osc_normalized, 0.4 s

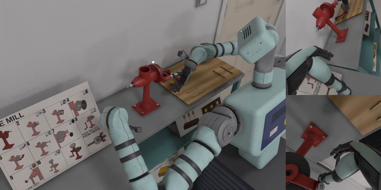R 446 74 962, 1 100 0, -21 0 -98, 54, tips 16 5 105, 20 71 106, 6 72 105. L 337 446 983, 0 0 -100, -77 64 0, 81, tips 13 10 103, 18 -89 104, 3 -89 105. Base. Camera -236 818 1779, 58 -47 -67, -63 -77 0

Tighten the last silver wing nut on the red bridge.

[-0.089, 0.001, 0.094, 0.000, 0.005, -0.002, -0.20, -0.014, 0.008, 0.002, 0.000, 0.000, 0.000, 0.000, 0.000, 0.000, -0.002, 0.000, 0.001, 0.000, 0.000, 0.000, -1.00, 0.000, 0.000, 0.000, 0.000, 0.000, 0.000, 0.000, 0.000, 0.000, 0.000, 0.000, 0.000]
